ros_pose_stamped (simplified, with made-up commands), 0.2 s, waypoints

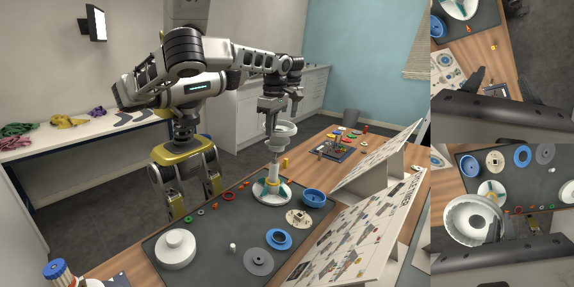R 362 103 303, 0 -1 -100, 9 -100 1, 9. L 251 401 275, 1 0 -100, -87 49 -1, 70. Base. Camera 728 -448 578, -69 58 -44, 66 75 -3
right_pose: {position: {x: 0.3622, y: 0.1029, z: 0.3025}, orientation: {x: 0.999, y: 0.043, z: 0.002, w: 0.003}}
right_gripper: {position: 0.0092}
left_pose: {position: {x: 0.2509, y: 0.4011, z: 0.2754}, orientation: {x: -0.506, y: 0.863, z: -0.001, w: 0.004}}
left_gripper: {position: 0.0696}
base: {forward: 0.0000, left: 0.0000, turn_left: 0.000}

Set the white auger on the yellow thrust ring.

right_pose: {position: {x: 0.3618, y: 0.1026, z: 0.2919}, orientation: {x: 0.999, y: 0.044, z: 0.000, w: -0.002}}
right_gripper: {position: 0.0000}
left_pose: {position: {x: 0.2508, y: 0.4014, z: 0.2755}, orientation: {x: -0.506, y: 0.862, z: -0.001, w: 0.004}}
base: {forward: -0.0006, left: 0.0000, turn_left: 0.000}
